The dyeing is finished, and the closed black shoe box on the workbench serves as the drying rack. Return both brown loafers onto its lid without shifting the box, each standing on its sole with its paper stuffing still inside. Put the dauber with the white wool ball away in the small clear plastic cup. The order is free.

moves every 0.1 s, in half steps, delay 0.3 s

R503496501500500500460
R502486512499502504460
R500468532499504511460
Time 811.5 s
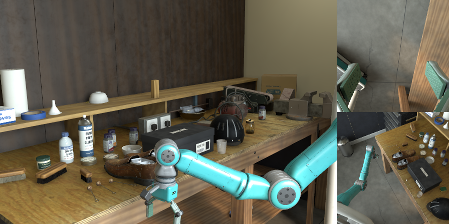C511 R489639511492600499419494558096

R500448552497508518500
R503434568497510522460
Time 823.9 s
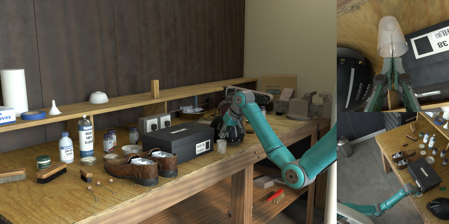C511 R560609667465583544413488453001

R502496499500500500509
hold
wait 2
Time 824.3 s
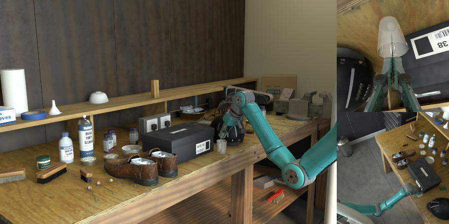C511 R560609667465583544413488453001

hold
hold
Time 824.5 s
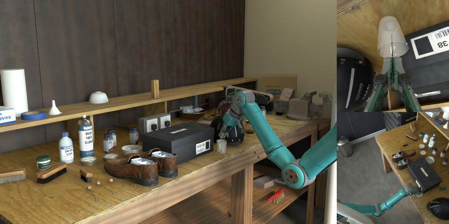C511 R560609667465583543413488453003

hold
R509472489
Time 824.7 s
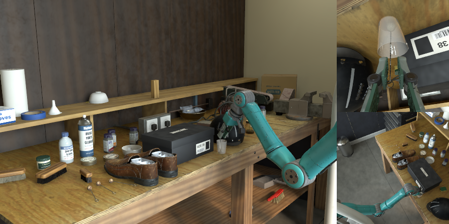C511 R560609667465583543413488453015

R512448477504496499500
R489446459513476487500
R460458441522454476500
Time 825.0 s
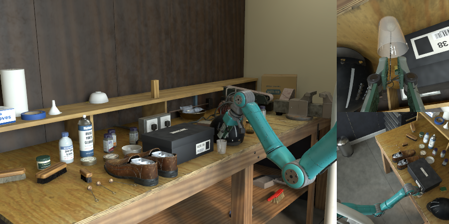C511 R561609666465583543413488453015

R441470429528440468500
R436478424533432464500
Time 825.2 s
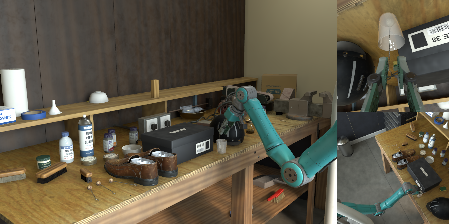C511 R561602663465582544414491449015

R434480420535430464500
R436480420533432464500
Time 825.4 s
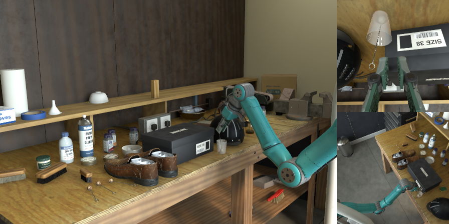C511 R556598656464582545426505433015

R437480422535432466500
R434484425535432466500
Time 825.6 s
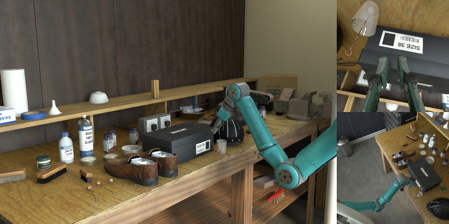C511 R548597648464581546448524418015

R429488430535432464500
R427490435536432463500
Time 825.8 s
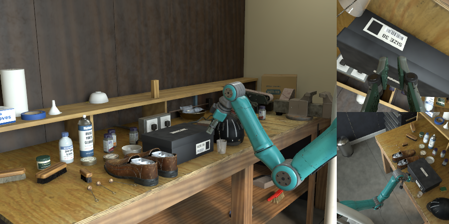C511 R541594639463580547475540412015

R424492438537432465500
R418494440537432465540
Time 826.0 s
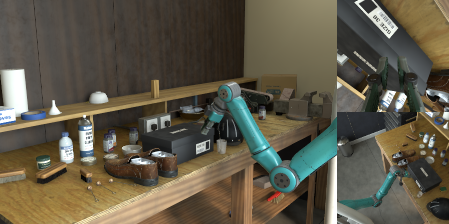C511 R533593631461579548504553416015

R415496443539434464540
R413498444540436466540
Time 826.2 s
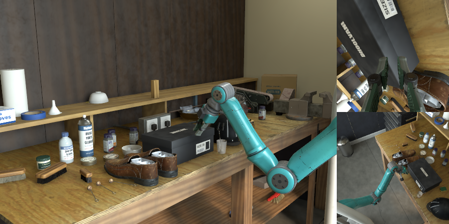C511 R525593624460578549533562429015

R413500444540436466540
R413504444540438466540
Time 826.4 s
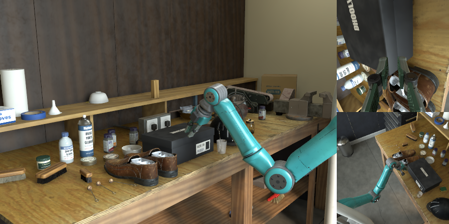C511 R515592617458576549558564450015

R413506446538440469540
R415506443539442471540
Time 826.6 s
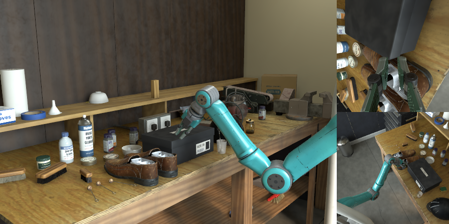C511 R505592611456575550576561476016

R416508443541442470540
R418510440539444471540
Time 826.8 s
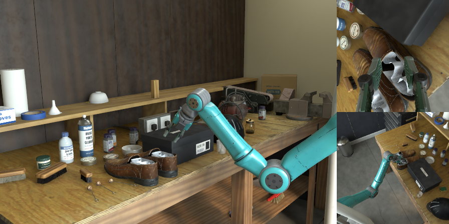C511 R495593605454573551586551503046

R424512440537446471500
R431510442536452474500
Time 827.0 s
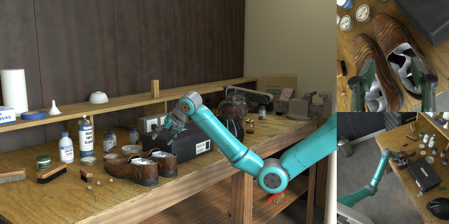C511 R485594599452571551588538529062

R450508455528464483500
R469504470518474490500
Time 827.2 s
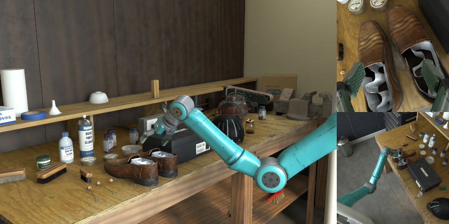C511 R476596592449569551583522552095

R487500485509486495500
hold
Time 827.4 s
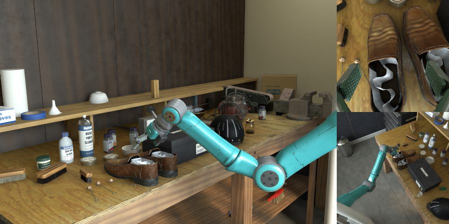C511 R469597586447568551574506567096

R503498501
hold
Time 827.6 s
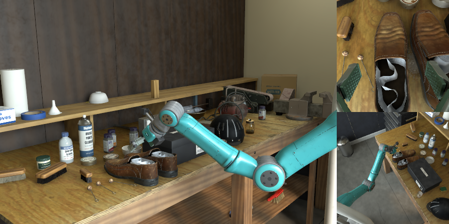C511 R466598583446567551568500573096

hold
R502496499
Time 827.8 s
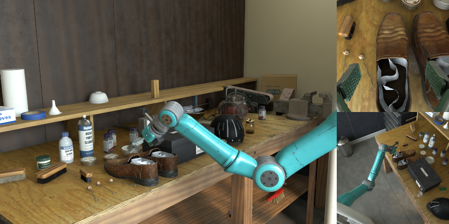C511 R466598583445567551568499573096

R494508506497500497497
R480526515493498492500
R474542523490496489500
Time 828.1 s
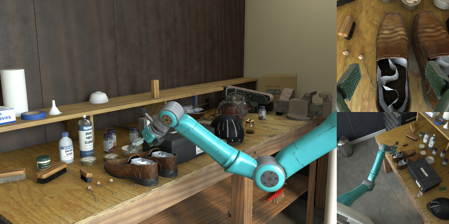C511 R466598583445567551568500573096

R474550523488496489500
R480554521491496492500
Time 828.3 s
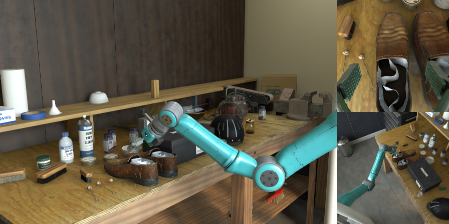C511 R465599584446568550568500573096

R486550515495498497500
R492542509
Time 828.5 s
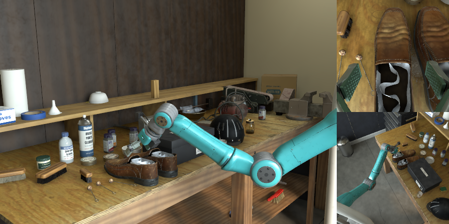C511 R463602585448571548567499574096

R496534506
R499524503
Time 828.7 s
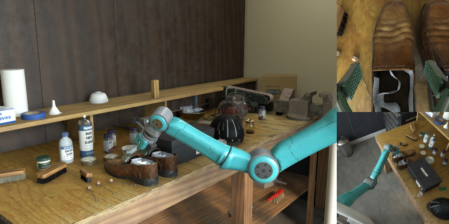C511 R459610589451575544566500575093

R501510502
hold
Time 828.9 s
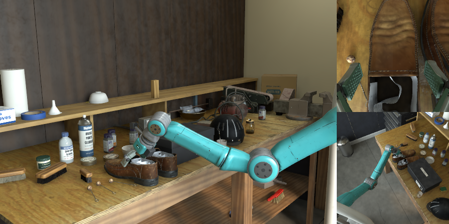C511 R458615590451576543566500575093

hold
R502496499500500500460
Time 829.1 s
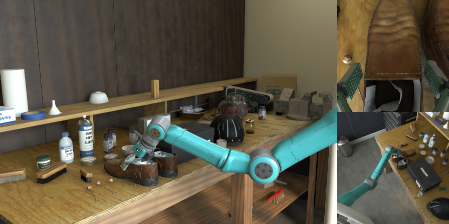C511 R457618590451576543566500575093

R502496499500500500460
R502496499500500500460
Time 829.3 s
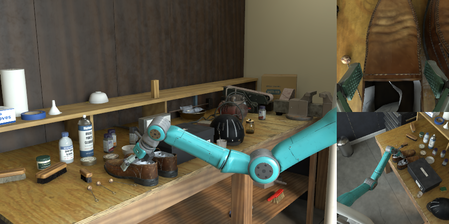C511 R457619590451576543566500575093

hold
R502496499500500500460
R502498499500500500490
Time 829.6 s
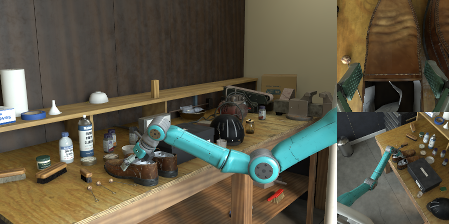C511 R457619590451576543566500575093

R502498499500500500490
R502498499500500500490
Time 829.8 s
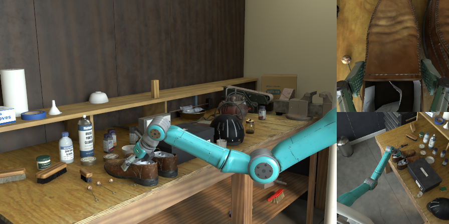C511 R457619590451576543566500575082

hold
hold
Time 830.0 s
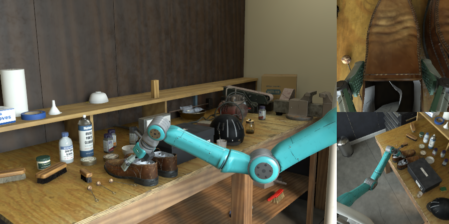C511 R457619590451576543566500575082

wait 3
R502470499
R502446499500498500500
R502436499
R504450499
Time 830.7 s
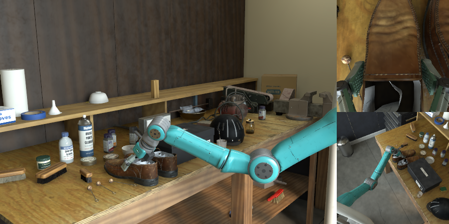C511 R457619590451576543566500575082

R502468499
hold
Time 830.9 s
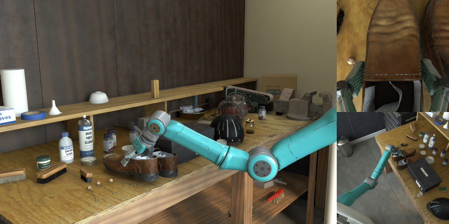C511 R457612590451576542565500576082

hold
hold
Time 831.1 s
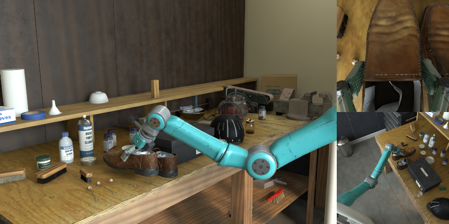C511 R457608590451576542565500576082

R502464499503500503500
R500432500
R504406505501500504500
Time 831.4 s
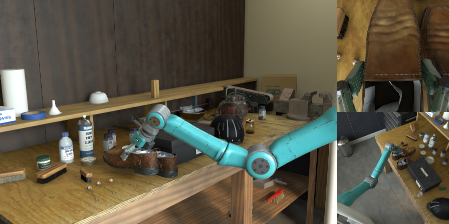C511 R457608590451576542565500576082

R511398513502502506500
R523402533502504506500
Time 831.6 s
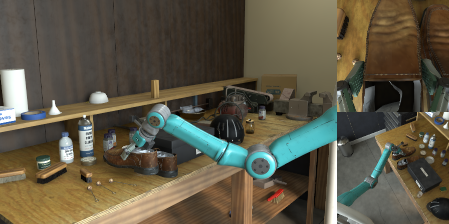C511 R457606590450575543565500576082

R537416551501506504500
R552440570501506504500
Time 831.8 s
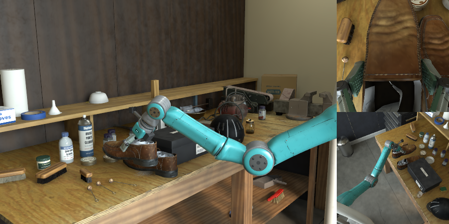C511 R457596591449575543565500576082

R561462579501508502500
R566482582500510500500
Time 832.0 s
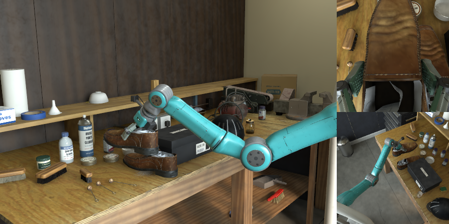C511 R460586594448573544566501575082

R569488583502510499500
R572492582502508499500
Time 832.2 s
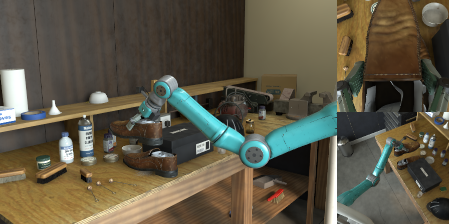C511 R465579601448573546568502573082

R574494581500508500500
R572494580500510500500
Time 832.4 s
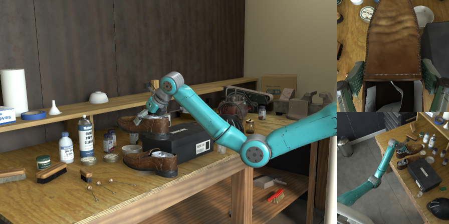C511 R472577610450573547570502571082

R570496580500510500500
R571496582502510499500
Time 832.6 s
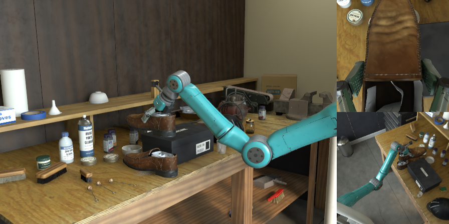C511 R479576620452573549573502569082

R571496584502508499500
R569498583500508500500
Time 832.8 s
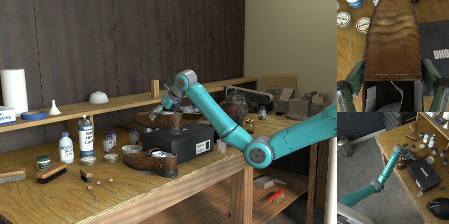C511 R485576626453573550574502567082

R568500581500510500500
R572500580502510499500
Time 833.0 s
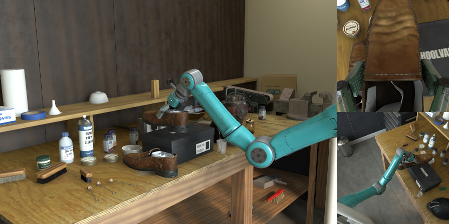C511 R495576638456573552577502564082

R573500577502508499500
R569510570500508500500
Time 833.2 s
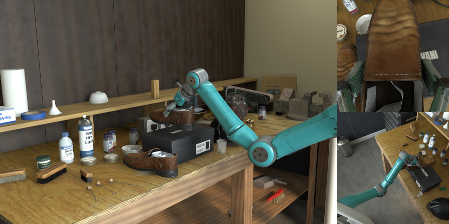C511 R502577648457573553579502562082

R561522558499508498500
R540534533499506496500
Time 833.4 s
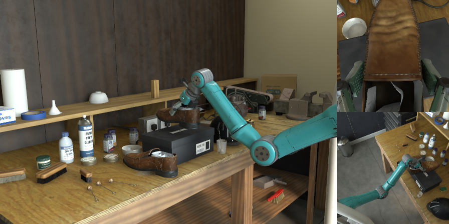C511 R510577657459573555581501558082

R518538509497502497500
R504530499
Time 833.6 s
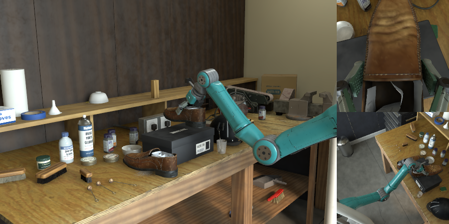C511 R517579665461573556583501556082

R501516497
R503506497
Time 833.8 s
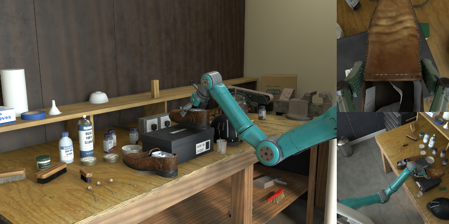C511 R522583669463574556584501554082

hold
hold
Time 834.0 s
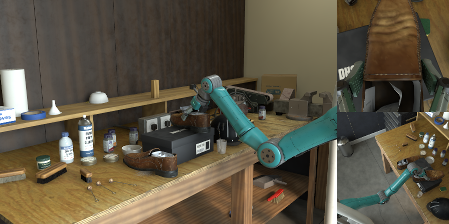C511 R522587670464575555584501554082

hold
hold
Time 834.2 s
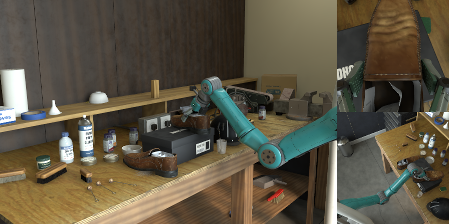C511 R522589670464575555584500554082

hold
R501494496
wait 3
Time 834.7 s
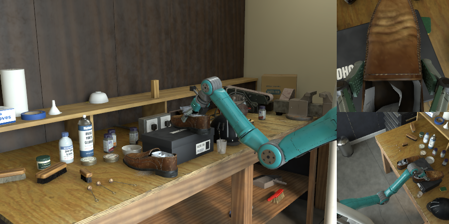C511 R522589670464575555584500554082

R502496499500500500514
hold
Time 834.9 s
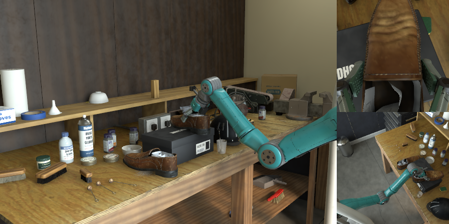C511 R522589669464575555584500554082

R503496497
hold
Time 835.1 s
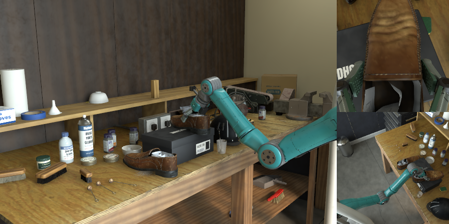C511 R522589669464575555584500554082

hold
hold
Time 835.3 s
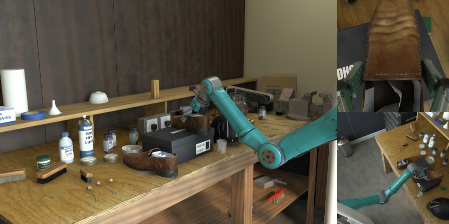C511 R522588669464575555584500554089

hold
hold
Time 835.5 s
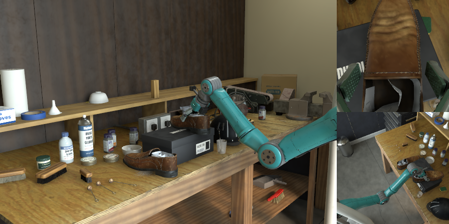C511 R522589669464575555584500554096

hold
hold
R503498501
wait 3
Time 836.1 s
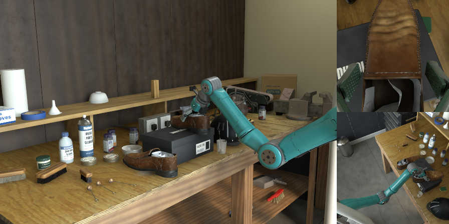C511 R522589669464575555584500554096

R505466490505500503500
R509434482510500505500
R507414468511500507500
